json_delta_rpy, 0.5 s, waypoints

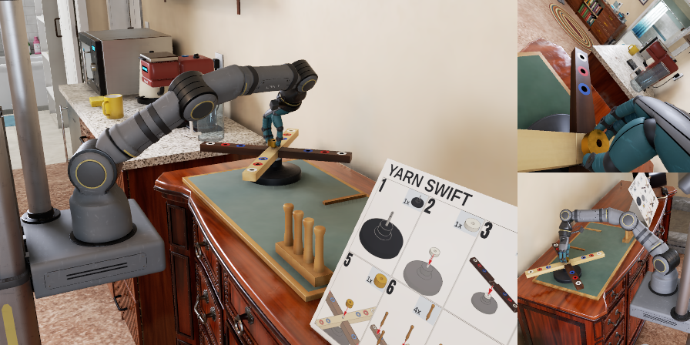R 548 119 115, -1 0 -100, -15 99 0, 26, tips 12 19 105, 18 57 106, 3 57 105. Base. Camera -118 -1275 565, 38 86 -33, 91 -41 -2

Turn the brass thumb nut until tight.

{"arm": {"position": {"x": 0.3, "y": -0.1, "z": -0.7}, "rotation": {"roll": 0.1, "pitch": -0.3, "yaw": -65.1}, "grip": 0.13, "thumb": {"thumb_x": 2.0, "thumb_y": 16.0, "thumb_z": -4.0}, "index": {"index_x": -1.0, "index_y": -11.0, "index_z": -3.0}, "middle": {"middle_x": 1.1, "middle_y": -6.0, "middle_z": -2.0}}}
